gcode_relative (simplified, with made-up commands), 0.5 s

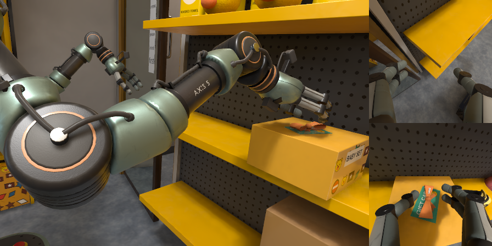R 662 -519 817, 86 -25 -46, -17 -97 20, 45, tips 0 -32 146, 12 30 147, -12 31 146. L 600 170 770, 50 -47 -73, -73 -67 -7, 94, tips 0 56 145, 12 -55 147, -12 -55 147. Camera 103 -757 924, 62 74 -27, 77 -63 7

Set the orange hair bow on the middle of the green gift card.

T1 G91 G1 X-48.0 Y51.3 Z25.9 A0.0 B0.0 C0.0 S44.7
T2 G91 G1 X0.0 Y0.0 Z0.0 A0.0 B0.0 C0.0 S94.1
